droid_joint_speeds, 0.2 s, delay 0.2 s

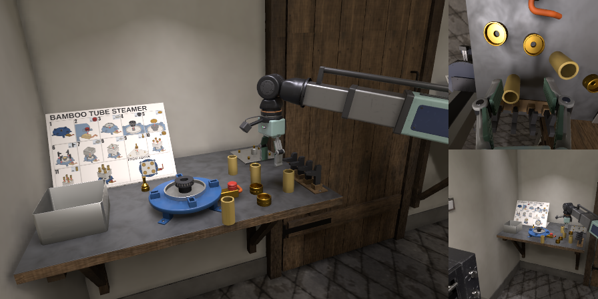R joints 47 100 103 89 0 -100 -57, 492 -467 113, 0 0 -100, 18 -98 0, 60. Torso joints 537. Base. Camera 891 293 430, -29 -90 -31, -95 32 -5

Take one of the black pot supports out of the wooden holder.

[0.04, 0.04, -0.026, -0.026, 0.00, -0.04, 0.67, 0.63, 0.000, 0.000, 0.000, 0.00]
